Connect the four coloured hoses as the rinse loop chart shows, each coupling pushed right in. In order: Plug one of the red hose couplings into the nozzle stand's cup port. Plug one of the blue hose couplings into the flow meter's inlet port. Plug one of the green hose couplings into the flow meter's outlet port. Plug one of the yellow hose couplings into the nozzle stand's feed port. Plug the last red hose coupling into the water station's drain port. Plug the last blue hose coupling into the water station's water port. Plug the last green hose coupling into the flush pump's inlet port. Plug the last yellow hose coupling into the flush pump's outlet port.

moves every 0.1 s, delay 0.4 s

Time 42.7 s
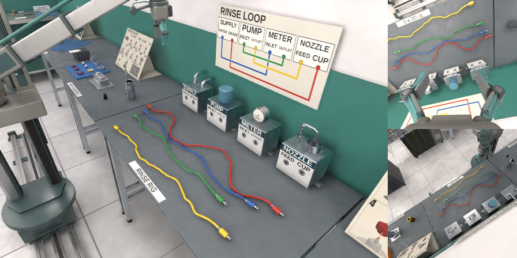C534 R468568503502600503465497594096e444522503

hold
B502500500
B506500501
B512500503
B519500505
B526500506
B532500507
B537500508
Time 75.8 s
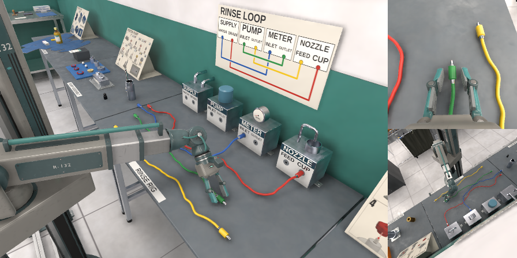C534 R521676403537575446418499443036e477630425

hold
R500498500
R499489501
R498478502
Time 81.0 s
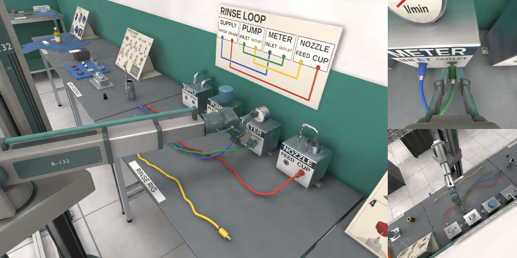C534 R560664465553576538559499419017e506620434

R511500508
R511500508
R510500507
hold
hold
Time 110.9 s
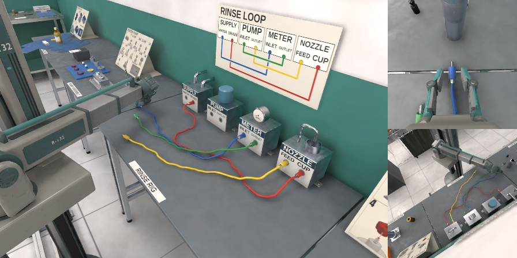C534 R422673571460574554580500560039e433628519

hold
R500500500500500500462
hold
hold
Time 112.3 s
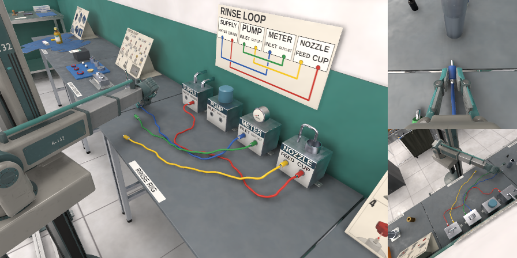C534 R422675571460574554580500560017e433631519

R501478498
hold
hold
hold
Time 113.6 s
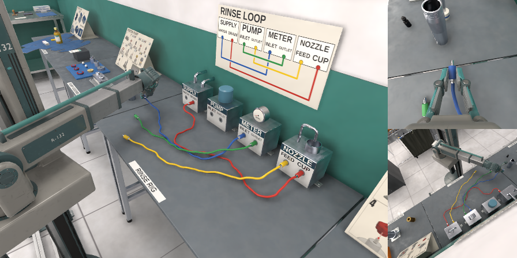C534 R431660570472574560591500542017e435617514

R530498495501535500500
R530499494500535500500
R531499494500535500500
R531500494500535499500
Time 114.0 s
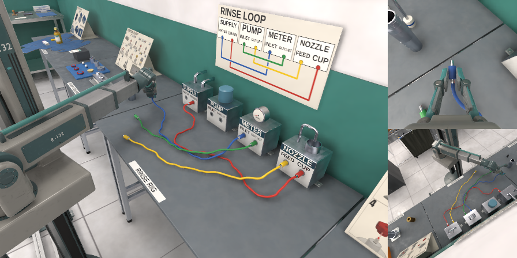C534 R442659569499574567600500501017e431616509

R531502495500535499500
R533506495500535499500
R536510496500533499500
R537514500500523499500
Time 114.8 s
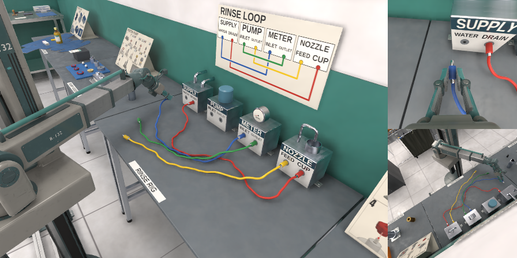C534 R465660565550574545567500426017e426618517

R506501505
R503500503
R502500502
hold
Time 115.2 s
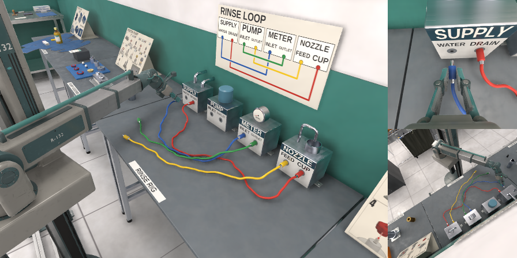C534 R476664567555574540559500419017e433621522

hold
hold
hold
hold
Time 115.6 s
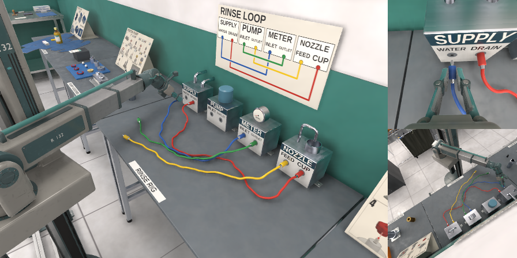C534 R477664569555574540559500419017e435621524

R503500501
R506501502
R508501504
R508501505
R509500506
R509500506
R507500505
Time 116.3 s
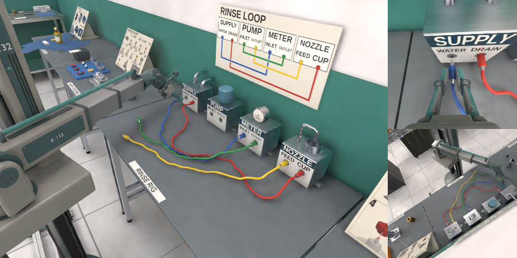C534 R478664569555574540559500419017e436621524

hold
hold
hold
hold
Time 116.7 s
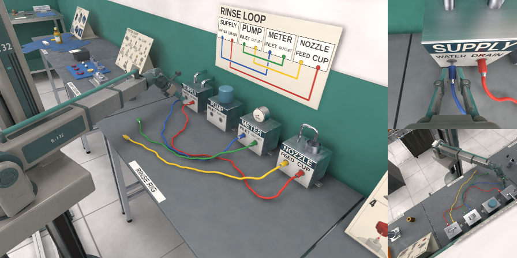C534 R481664571554574540559500419017e438621526

R505500503
R509500506
R511500507
R511500508
R510500507
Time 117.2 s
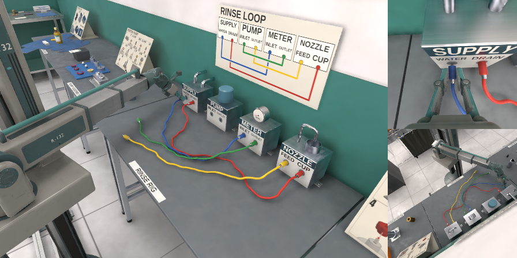C534 R482664572554574540559500419017e439621527

hold
hold
R503500502501500498500
R499500499
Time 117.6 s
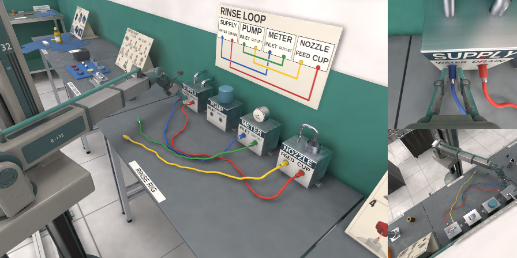C534 R483664573554574540559500419017e441621529

R498500498
hold
hold
R499500498500501500514
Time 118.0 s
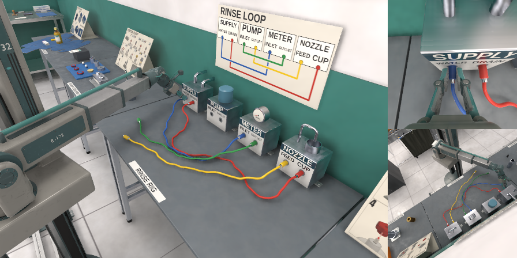C534 R483664573554575539559500419017e441621529

hold
hold
hold
hold
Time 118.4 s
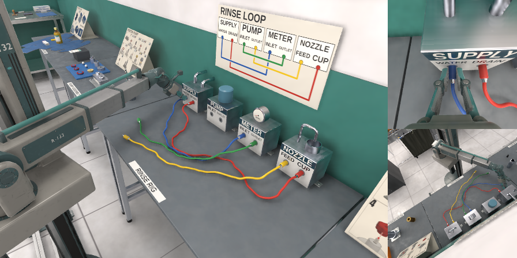C534 R483664573555573540559500419017e440621528

hold
R494490496500500500508
R488480491500499500500
R477471482500495500500
R469469474499489500500
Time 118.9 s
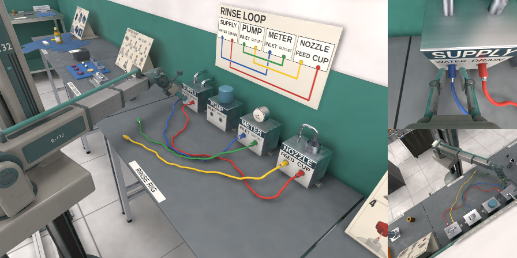C534 R483664572555573540558500419031e440621528

R464475470499480500500
R463484469499472501500
R465493469500467501500
R465498469500466501500
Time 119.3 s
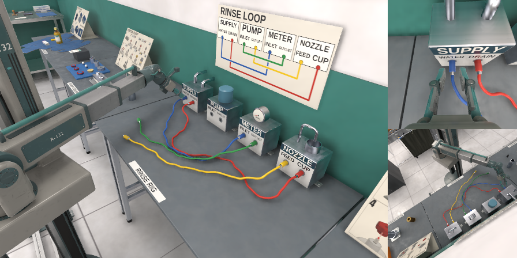C534 R478657569554574541561500421031e437616524

R464500469500466500500
R464501469500466500500
R464503468500465501500
R465504468499465501500
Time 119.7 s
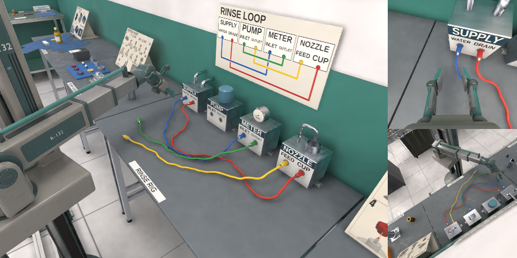C534 R465652557537574556584500445039e432610507

R464506468499465501500
R464508468499466500500
R463511467499467501500
R463514467499469501500
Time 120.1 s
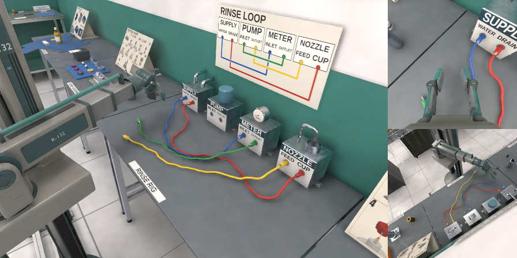C534 R452652546511575566599500484039e432610490

R464518474499478501500
R468519484500488500500
R476517495
R485513503
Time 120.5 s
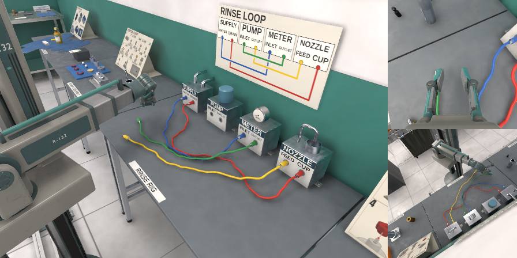C534 R439655534484575564597500525039e433612479

R493509506
R497505506
hold
hold
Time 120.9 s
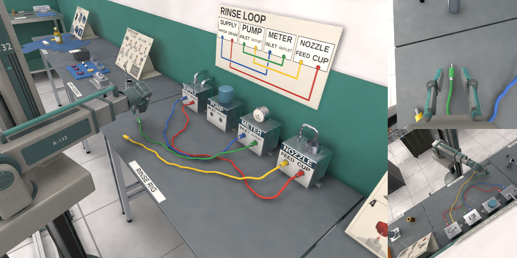C534 R428661529475575561592500539039e429617474

hold
R500511499500502500500
R500521499500504500500
R500528499499505500500
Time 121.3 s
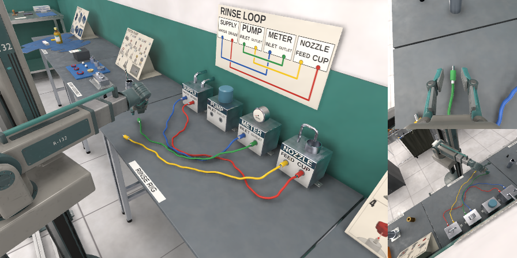C534 R427663531475575561592500539039e427619476

R500526500499505500500
R500521500
R500515500
R500509499
R500506499
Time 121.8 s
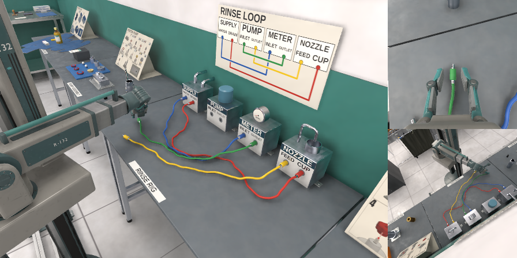C534 R427668531477575561593500535039e426624475

hold
hold
hold
R500500500500500500461
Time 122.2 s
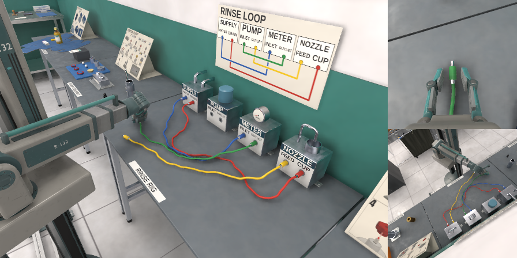C534 R427675531478576562594500533039e426629475

hold
hold
hold
hold
hold
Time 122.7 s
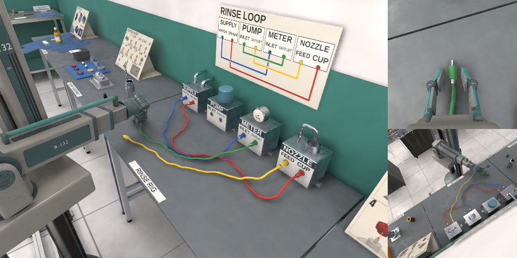C534 R427676531478576562594500533039e426630475

hold
hold
R501494500
R501484499
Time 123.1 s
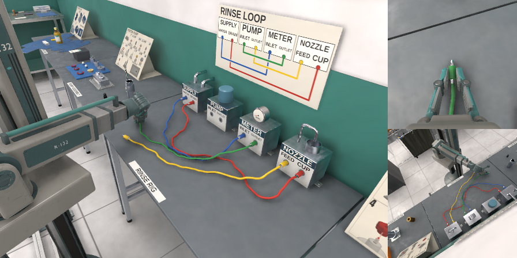C534 R427676531478576562594500533017e426630475

R501471498
R501462496
R501465497
R501478498
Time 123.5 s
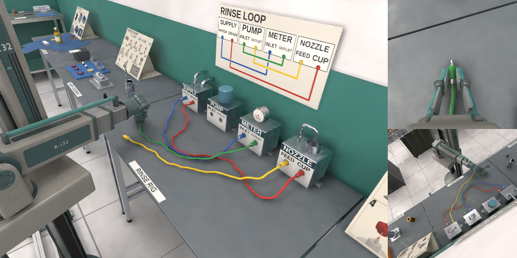C534 R427675531478576562594500533017e426629475

hold
hold
R500500500
hold
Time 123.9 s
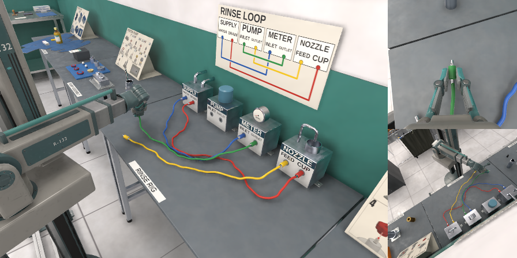C534 R428664530479576561594500533017e426620474

R506499499500501500500
R518497498500503500500
R534495497500510500500
R549494495501520500500
R558494494501528500500
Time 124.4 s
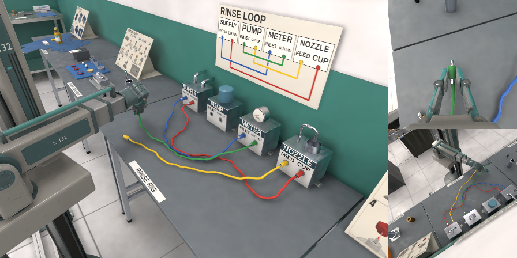C534 R428662529478576562594500533017e426618474

R561495492500533500500
R562497491500535500500
R562498490500536500500
R562498490500536499500
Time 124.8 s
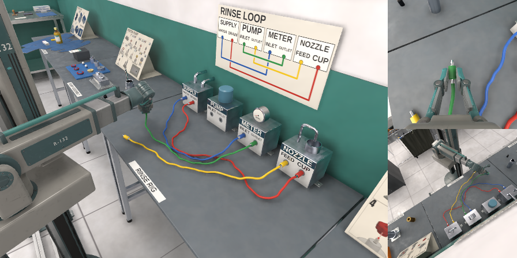C534 R441660528488575565598500518017e431617472

R562498490500536499500
R562499490500536499500
R562500489500536499500
R562503489500534499500
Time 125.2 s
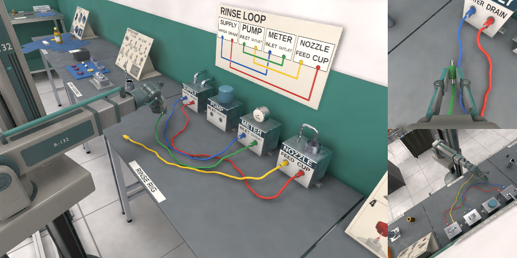C534 R462659525515575564597501477017e437616469

R562507489500531500500
R558512492500524500500
R551516498500515500500
R539515503
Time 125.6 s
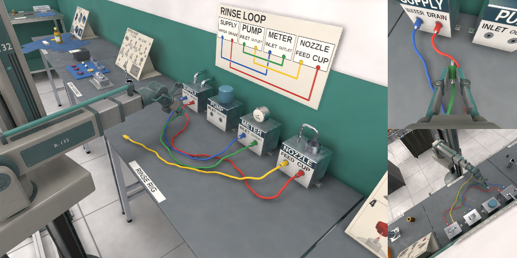C534 R484658521540575552578501438017e444616472

R528509507
R517504507
R510501506
R505500505
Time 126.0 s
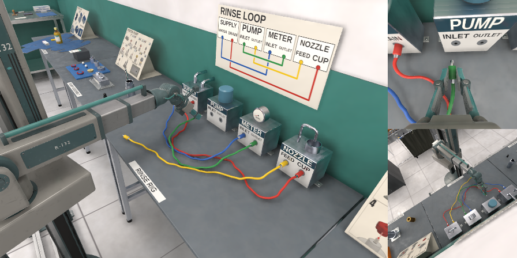C534 R504663519552575540559501419017e455618478

R503500503
R502500502
hold
hold
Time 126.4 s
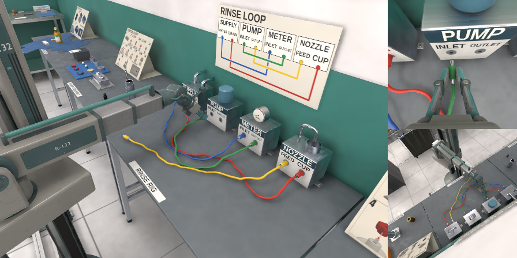C534 R511664521553575539559501419017e463621481

hold
hold
hold
R503499502
R506499504
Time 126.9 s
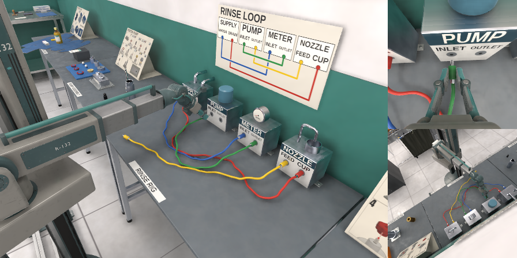C534 R511664522553575539559501419017e464621482

R508499505
R508500506
R508500506
R509500507
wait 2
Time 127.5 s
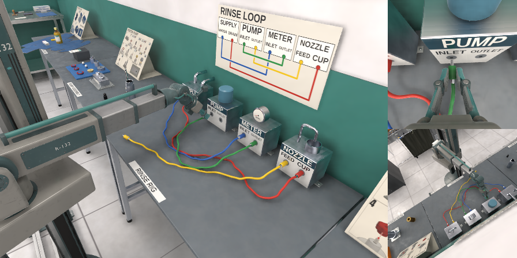C534 R513664523553575539559501419017e465620483

hold
hold
R505500503
R509500506
